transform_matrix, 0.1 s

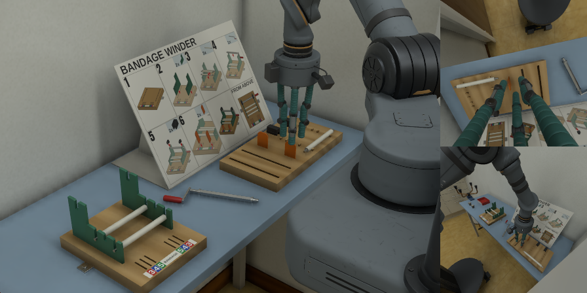R 461 -352 96, -1 0 -100, -51 86 1, 33. Base. Camera -183 723 766, 54 -68 -49, -78 -62 0
matrix: -0.860 -0.510 -0.006 0.461 -0.510 0.860 0.002 -0.352 0.004 0.005 -1.000 0.096; gripper: 0.033
base: 0.000 0.000 0.000

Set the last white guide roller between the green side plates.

matrix: -0.860 -0.510 -0.004 0.457 -0.510 0.860 -0.005 -0.405 0.006 -0.002 -1.000 0.094
